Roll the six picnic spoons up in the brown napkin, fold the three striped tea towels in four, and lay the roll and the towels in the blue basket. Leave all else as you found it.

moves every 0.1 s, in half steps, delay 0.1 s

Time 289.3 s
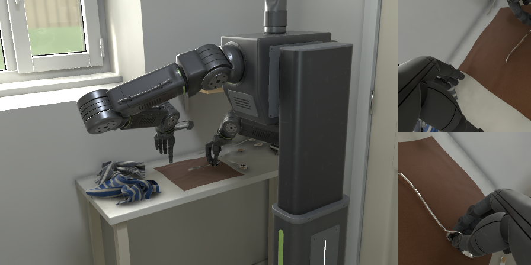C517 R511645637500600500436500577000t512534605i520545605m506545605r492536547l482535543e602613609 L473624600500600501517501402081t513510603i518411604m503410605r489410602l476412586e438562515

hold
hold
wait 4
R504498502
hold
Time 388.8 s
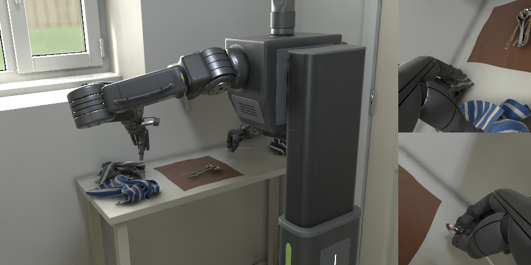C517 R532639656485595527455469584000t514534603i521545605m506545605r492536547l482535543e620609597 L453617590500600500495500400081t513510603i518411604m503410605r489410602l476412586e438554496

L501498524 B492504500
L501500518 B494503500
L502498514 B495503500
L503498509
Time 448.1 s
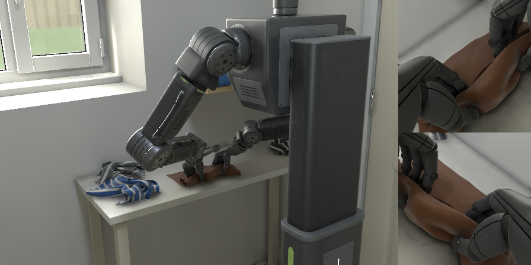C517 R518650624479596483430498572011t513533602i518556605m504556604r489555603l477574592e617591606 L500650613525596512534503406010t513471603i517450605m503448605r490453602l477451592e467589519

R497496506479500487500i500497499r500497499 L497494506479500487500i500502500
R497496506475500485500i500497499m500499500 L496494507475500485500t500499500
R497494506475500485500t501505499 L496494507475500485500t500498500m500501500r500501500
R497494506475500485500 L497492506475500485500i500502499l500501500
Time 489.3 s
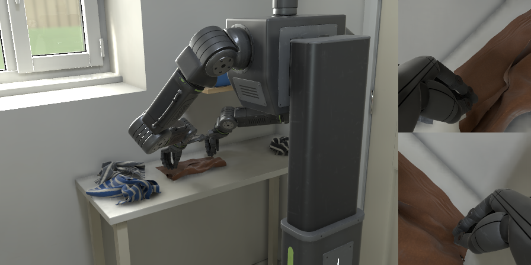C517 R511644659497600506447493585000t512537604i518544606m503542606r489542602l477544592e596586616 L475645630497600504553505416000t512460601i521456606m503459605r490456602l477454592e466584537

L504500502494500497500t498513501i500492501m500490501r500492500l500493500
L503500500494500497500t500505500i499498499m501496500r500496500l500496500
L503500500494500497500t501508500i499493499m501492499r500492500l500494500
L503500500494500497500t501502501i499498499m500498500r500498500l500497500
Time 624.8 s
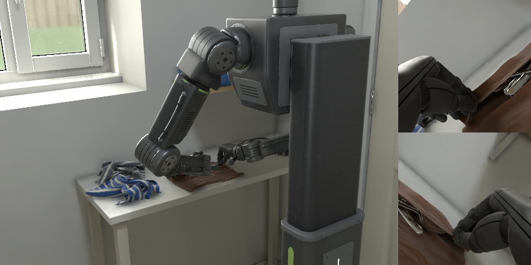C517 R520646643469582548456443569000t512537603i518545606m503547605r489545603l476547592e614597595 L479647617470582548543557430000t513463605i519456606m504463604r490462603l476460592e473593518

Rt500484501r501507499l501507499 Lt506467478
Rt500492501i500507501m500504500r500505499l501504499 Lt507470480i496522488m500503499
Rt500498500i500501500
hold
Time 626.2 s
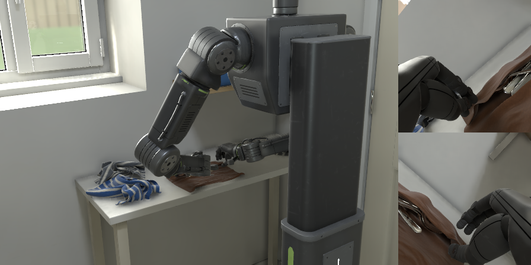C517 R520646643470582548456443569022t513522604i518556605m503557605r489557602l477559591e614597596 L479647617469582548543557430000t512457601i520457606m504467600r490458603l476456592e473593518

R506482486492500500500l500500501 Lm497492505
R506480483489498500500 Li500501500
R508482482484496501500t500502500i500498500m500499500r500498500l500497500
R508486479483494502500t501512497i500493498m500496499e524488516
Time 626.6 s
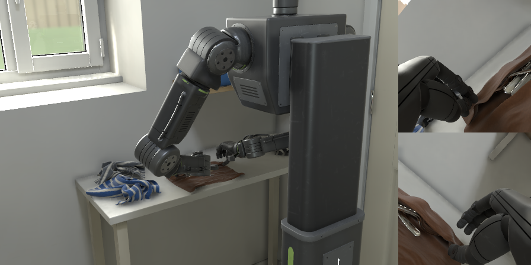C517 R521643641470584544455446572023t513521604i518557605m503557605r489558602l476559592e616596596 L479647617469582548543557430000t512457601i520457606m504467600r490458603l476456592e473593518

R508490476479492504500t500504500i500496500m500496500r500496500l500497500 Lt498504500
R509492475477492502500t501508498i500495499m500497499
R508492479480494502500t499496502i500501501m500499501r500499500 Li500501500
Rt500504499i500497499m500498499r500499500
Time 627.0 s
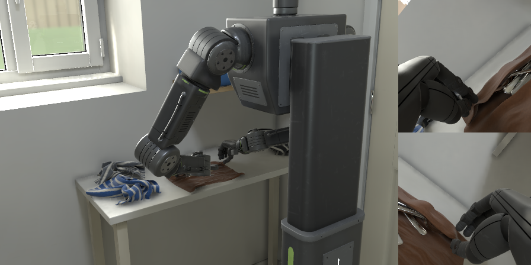C517 R522642637467589532453455576010t513529603i518551605m503553605r489554602l476556592e620594598 L479647617469582548543557430000t512458600i520457606m504467599r490458603l476456592e472593518

Rt501515494i500491497m500495498 Lm496491506
Rt500498501i500501500m500501500
Rm500502501
Ri500506502
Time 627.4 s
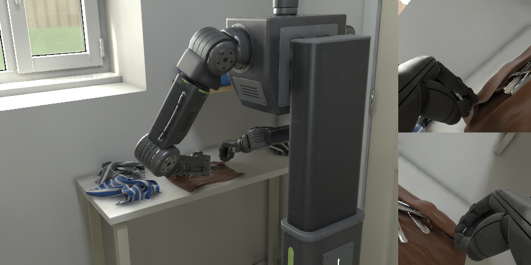C517 R523642636466590529453457577004t513533602i518549604m503551604r489553602l476556592e622593599 L479647617469582548543557430000t512458600i521458606m504468600r490458603l476456592e472593518

R496502493t500499500i500501500r500498500l500497500 L499494496499500499500t497505500i501499500m496490506
R489506480503500500500t501510497i500496499m500497499 L497486491494504497500t497510501i501495501m496487506r500496500l500496500
R481508468504500499500t500503500i500496500m500496500r500496500l501496500 L495478489492506494500t496514502i501492502m495484507r500493500l500495500
R476510463507500499500t500508498i500497499m500498499 L493474484490508493500t496521502i501484503m495480507r499488500l500489500
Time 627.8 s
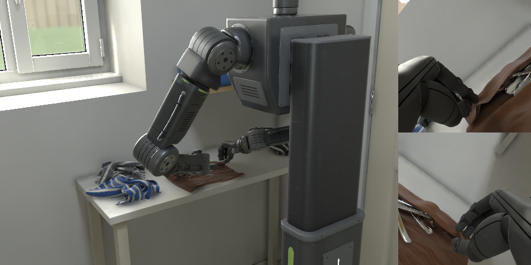C517 R522642634466589529453457577006t513532603i518550604m503551605r489552602l476553592e621594598 L479646617471583547543555429000t513459599i521457606m504468599r490456602l476454592e472592517

R477510464507502499500t499496502i500501501m500500501r500499500l500497500 L492474480486510491500t495515503i501490502m495485506r500496499l500494500
R478510468t500501500i500499500m500499500r500498500 L491476476482512490500t499512501i500489501m498489501r500496499l500493500e451464483
R482510475504502499500t501509496i500495498m500497499 L489476471478516485500t501503501i499495500m499493501r501498500l501497500
R484510480t500499500i500498500m500497500 L490478466474518484500t502504501i499495499m500490501r500496500l501495500
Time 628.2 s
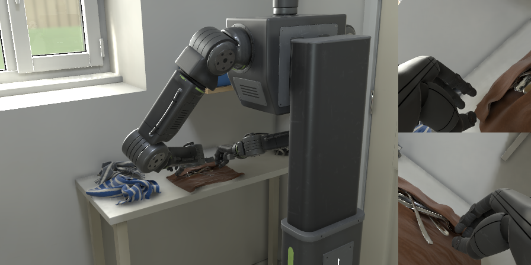C517 R517644628467589533453454576004t513533604i518549605m503550605r489549602l477550592e617597594 L477642613478589541541546422017t509477602i521445608m500450605r489446602l476445592e465588514

R484510480503500497500t500504499i500499500m500499500 L490478463472520482500t502500502i499498499m500495501r501498500l500498500
R485510481503502497500t499495503i500502502m500500501 L488478461472520482500t501501501i499494499m500495500r501498500l500497500
R486508480t500498501i500501500r500499500l500499500 L488478461471520481500t501501501i499495498r501498500l500497500
R485508481503502500500t501508497i499495498m500496499 L488478461471520481500i499495498l500498500
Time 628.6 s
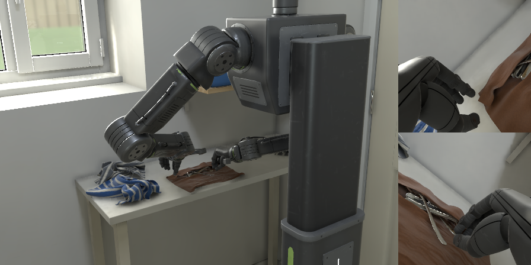C517 R514646625469588535453454575001t513534604i518548605m503548605r489548602l476550592e613598591 L476639606492596528536529411023t511479603i519444608m500443606r489443602l477441592e455579510

R488508484503500500500t500498500i500499500m500499500 L491482467476516484500
Ri500500501 Li499499498
Lt501500500
Rt500498501
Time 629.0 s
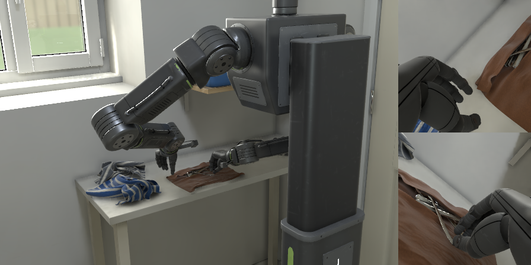C517 R512647623469588536453453575001t513533604i518547605m503546605r489547602l476549592e611599589 L475636601502599516530515406026t511480604i518441606m500442606r489441602l477440592e448571509

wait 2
R501498499
R501498499499502499500 L501498499
R500500494493510496500 Lt500499500
R497500489486520494500
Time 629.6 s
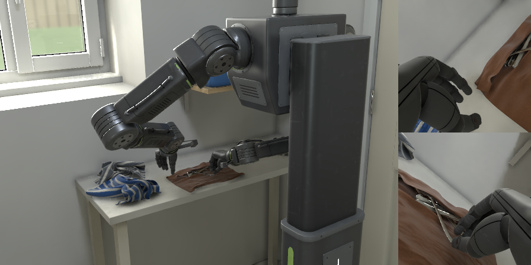C517 R512647623469588536453453575002t513532604i518547605m503547605r489547602l476549592e611599589 L475636601502599516530514406026t512480604i518441605m500442606r489441602l477440592e448571509

R495500483482526492500e465510481
R493500481480528491500
R493502484480528491500
R493504487480528491500
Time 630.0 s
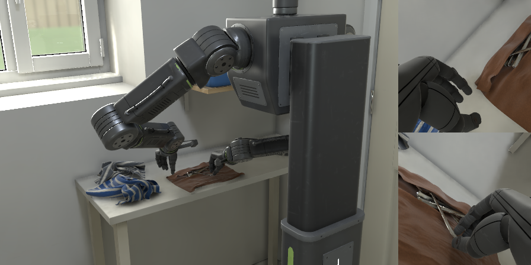C517 R512648621477592531462462584002t513532604i518547605m503547605r489547602l476549592e606601586 L475636601502599516530514406025t512480604i518441605m500442606r489441602l477440592e448571508

R493508487483526494500
R495510489487522495500
R496508493
hold
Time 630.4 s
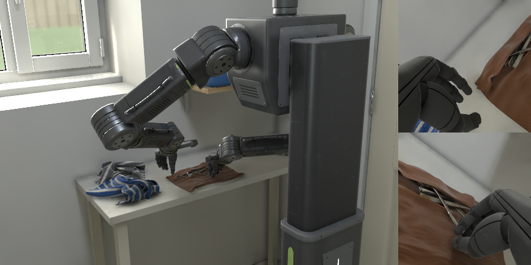C517 R511649618486596524474473593002t513532604i518547605m503547605r489547602l476549592e599602581 L474636601502599516530514406025t512479604i518441605m500442606r489441602l477440592e448571509

R501500499499502499500
hold
hold
hold
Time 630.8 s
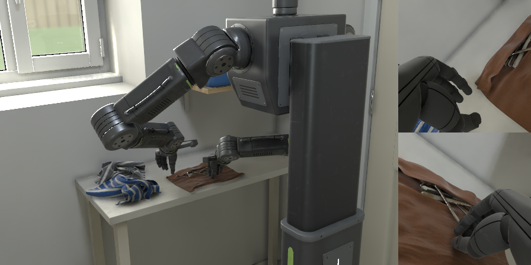C517 R510650618487596523477475594002t513532604i518547605m503547605r489547602l476549592e597602580 L474636601502599516530514406025t512479604i518441605m500442606r489441602l477440592e448571508

R501500504501498501500
R503500509
R502498514504496502500
R502498514504496502500
R502498514504496502500
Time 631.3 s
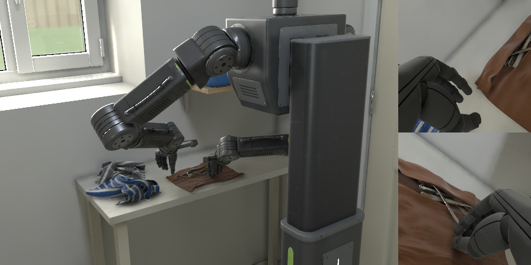C517 R510650619487596524476474593002t513532604i518547605m503547605r489547602l476549592e597602581 L474636601502599516530514406025t512479604i518441605m500442606r489441602l477440592e448571508

R501500513501496501500
R501498513501496501500
R501498513503494500500
R502498514504494502500
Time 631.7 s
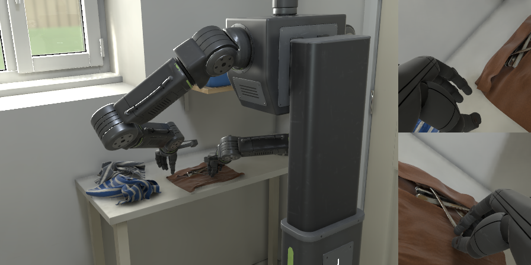C517 R510650622485596525473472592002t513532604i518547605m503547605r489547602l476549592e598602583 L474636601502599516530514406025t512479604i518441605m500442606r489441602l477440592e448571508

R502500514
R502500514504496502500
R501498513504496502500
R501498513504494502500
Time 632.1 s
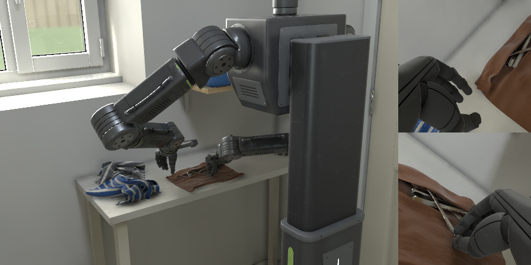C517 R510650624484595526471470591002t513532604i518547605m503547605r489547602l476549592e599601584 L474636601502599516530514406025t512479604i518441605m500442606r489441602l477440592e448571508

R501498513504492502500
R503498511506492503500
R503498511506492503500
R503498511506492503500
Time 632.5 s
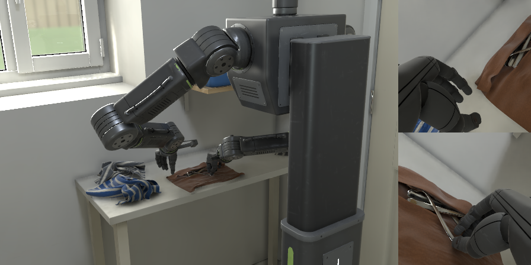C517 R510650627482594528468467589002t513532604i518547605m503547605r489547602l476549592e600601586 L474636601502599516530514406025t512479604i518441605m500442606r489441602l477440592e448571508

R501498513506492503500
R501498513507492504500
R501498513508492503500
R501498513508492503500e508494520
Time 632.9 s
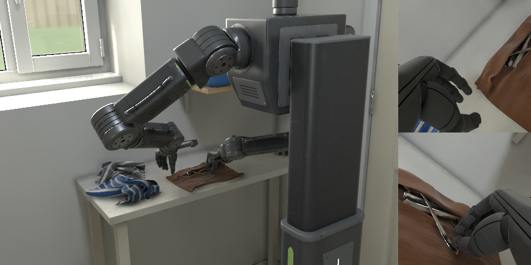C517 R510649629479593531464464586002t513532604i518547605m503547605r489547602l476549592e601601588 L474636601502599516530514406025t512479604i518441605m500442606r489441602l477440592e448571508

R501498513507492502500e507494519
R503496509504494502500
R503498503501496501500
hold
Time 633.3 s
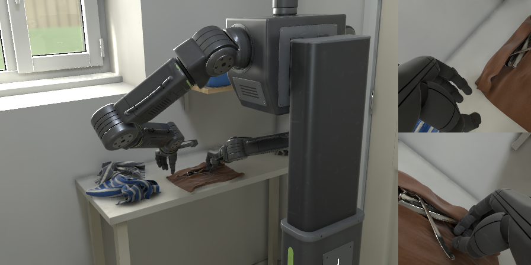C517 R509649631477591533461460583002t513532604i518547605m503547605r489547602l476549592e603600591 L474636601502599516530514406025t512479604i518441605m500442606r489441602l477440592e448571508

hold
hold
R502490493500496500500
R500482486500494500500
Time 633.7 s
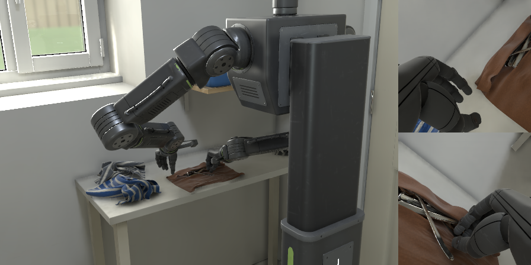C517 R509649631476591533460459582002t513532604i518547605m503547605r489547602l476549592e603600591 L474636601502599516530514406025t512479604i518441605m500442606r489441602l477440592e448571508

R496480479500492500500
R494482476500492500500
R491484473500490500500
R489486471501490501500
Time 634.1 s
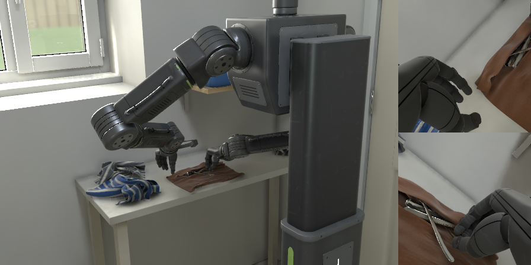C517 R508646628475591532456459580002t513532604i518547605m503547605r489547602l476549592e604600591 L475636601502599516530514406025t512479604i518441605m500442606r489441602l477440592e448571508

R489488471501492501500
R489488474500492500500
R493490481
R496496490
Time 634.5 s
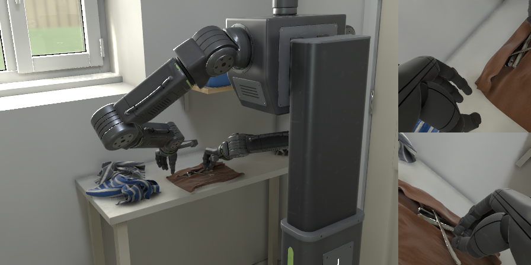C517 R506644623473591531452459578002t513532604i518547605m503547605r489547602l476549592e605600590 L474636601502599516530514406025t512479604i518441605m500442606r489441602l477440592e448571508

hold
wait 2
R503498500i500501500
Rt512505499i501508502m500505502r500501501
Rt531516492i503538500m499527506r499513503l499504500
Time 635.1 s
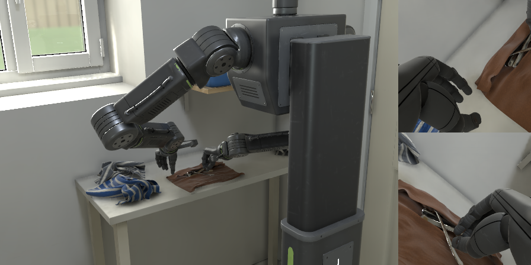C517 R506644622473591531452459577002t513532604i518547605m503547605r489547602l476549592e604600590 L474636601502599516530514406025t512479604i518441605m500442606r489441602l477440592e448571508

Rt539530480i504556490m499555499r497537502l493520500
Rt529539469i504560475m500566485r497559490l490537493
Rt505542464i502539476m501550480r498555482l491545483
Rt494528475r499534482l496533481
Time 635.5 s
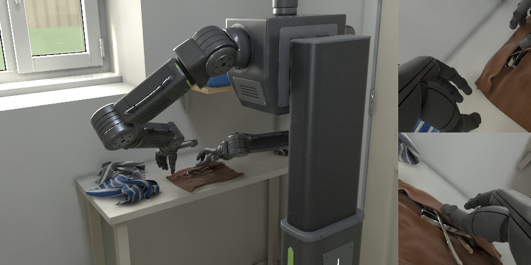C517 R506644622473591531452459578029t554559587i522601598m502599607r486583605l470568592e604600590 L474636601502599516530514406025t512479604i518441605m500442606r489441602l477440592e448571508

Rt493513489i500503497m501509493r500514489l497515489
Rt499499501i497490509m500499501r500506494l498504495
Rt498488508i492466522m499468514r500484509l499495504
Rt491477511i493440522m500427503r503440511l505468513
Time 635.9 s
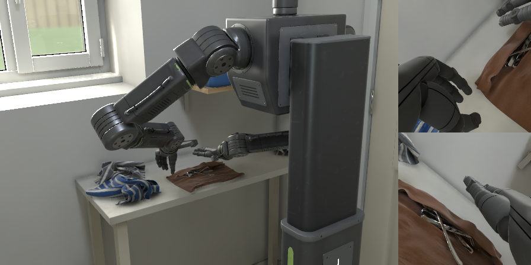C517 R506644622473591531452459578022t550585563i522616586m503624591r486618586l464600575e604600590 L474636601502599516530514406025t512479604i518441605m500442606r489441602l477440592e448571508

Rt480467507i496435511m502422473r506419483l514440498
Rt473465497i499457501m503449457r506438461l515443474
Rt480474494r503475460l506465465
Rl503491478
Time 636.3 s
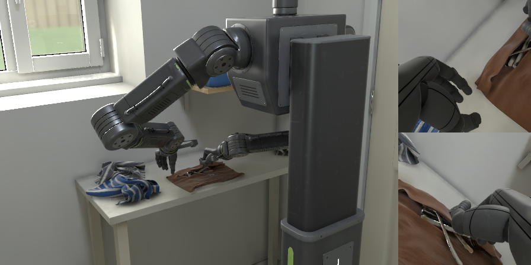C517 R506644622473591531452459578000t531554573i514549607m505540575r491537576l477541575e604600590 L474636601502599516530514406025t512479604i518441605m500442606r489441602l477440592e448571508

Rt495493498i500497499l503499493
R501500499t497496499i500496499r500500498l501500496
R499506499i500496499
R499512499i500496499
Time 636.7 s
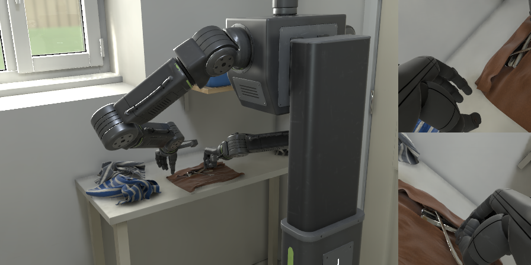C517 R506644622473591531452459578000t519538568i514543605m506537563r491534556l481532553e604600590 L474636601502599516530514406025t512479604i518441605m500442606r489441602l477440592e448571508

R497516497i500498500
R497518497
R496520498
R497520500i500501500
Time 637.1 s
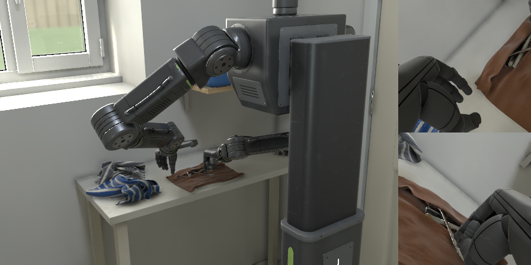C517 R505646622473591531452459577000t518537568i515539604m506537563r491534556l481532550e603600589 L474636601502599516530514406025t512479604i518441605m500442606r489441602l477440592e448571508

R497518500
R497516497
R499512499i500501501
Ri500501500
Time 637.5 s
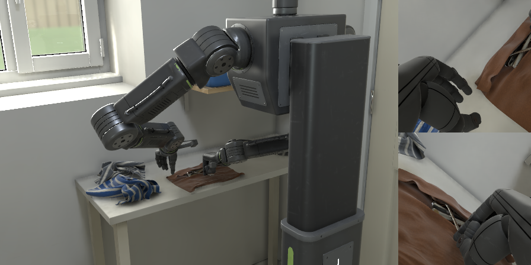C517 R504650622473591531452459577000t518536568i515538604m506537563r491534556l481532550e601600588 L474636601502599516530514406025t512479604i518441605m500442606r489441602l477440592e448571508

R501502499501500501500
Ri499502501
hold
R503498500
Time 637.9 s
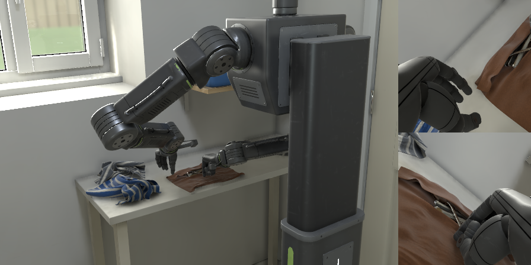C517 R504651622472591531452459577000t518537568i515539604m506537563r491534556l481532550e601601588 L474636601502599516530514406025t512479604i518441605m500442606r489441602l477440592e448571508

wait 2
R503498500
R504498502
hold
R503498500
